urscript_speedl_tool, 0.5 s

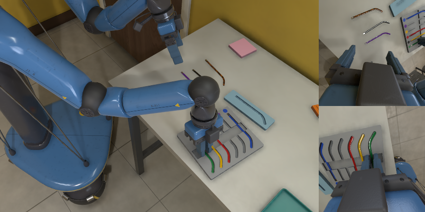R 130 764 400, 11 98 -17, -84 0 -54, 14. L 61 674 712, 36 91 -20, -6 -20 -98, 94. Camera 784, 0 81 59, 100 0 0

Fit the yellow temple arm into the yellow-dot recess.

speedl(in_tool([0.008, -0.029, -0.038, 0.00, 0.00, 0.00]), a=5) # right
rq_move(217) # right
speedl(in_tool([0.000, 0.000, 0.000, 0.00, 0.00, 0.00]), a=5) # left
rq_move(0) # left
